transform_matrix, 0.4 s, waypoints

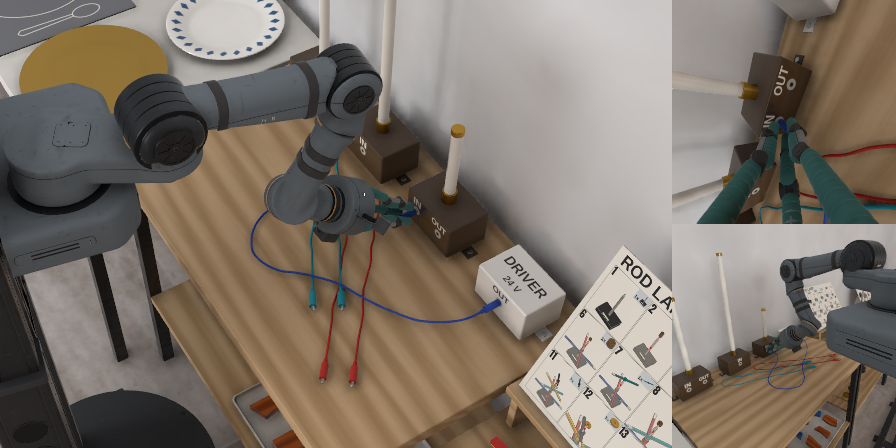R 626 16 55, 77 17 -61, -12 -91 -40, 15. Base. Camera 47 -1121 1523, 24 60 -76, 93 -36 1
matrix: 0.623 -0.116 0.773 0.626 -0.377 -0.911 0.168 0.016 0.685 -0.396 -0.611 0.055; gripper: 0.015
base: 0.000 0.000 0.000

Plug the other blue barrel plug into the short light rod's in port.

matrix: 0.602 -0.102 0.792 0.640 -0.378 -0.910 0.169 0.019 0.704 -0.401 -0.586 0.057; gripper: 0.000
